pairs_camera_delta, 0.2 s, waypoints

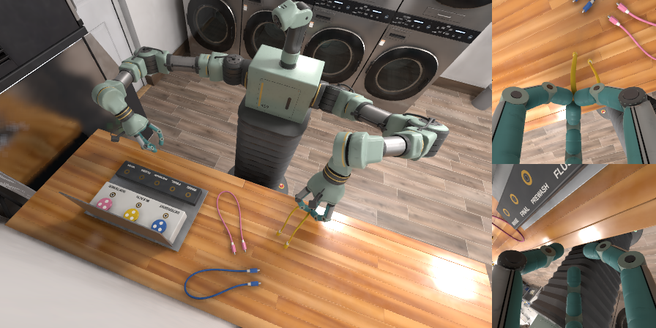R -373 -74 904, 43 66 62, -4 -68 74, 28, tips 0 -22 146, 19 11 147, -19 11 146. L 189 139 645, -19 72 67, -97 -26 0, 4, tips 0 9 133, 9 -5 134, -8 -6 133. Base. Camera 866, 8 -53 -85

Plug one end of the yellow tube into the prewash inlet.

R: position x=+0 y=+0 z=+0 grip=+1 thumb thumb_x=+0 thumb_y=+0 thumb_z=+0 index index_x=+0 index_y=+0 index_z=+0 middle middle_x=+0 middle_y=+0 middle_z=+0 | L: position x=-35 y=-34 z=-13 rotation rx=-2.9 ry=-5.5 rz=-2.1 grip=-4 thumb thumb_x=+0 thumb_y=-10 thumb_z=-7 index index_x=-12 index_y=+8 index_z=-10 middle middle_x=+12 middle_y=+8 middle_z=-9 | base forward=+0 left=+0 turn_left=+0.0
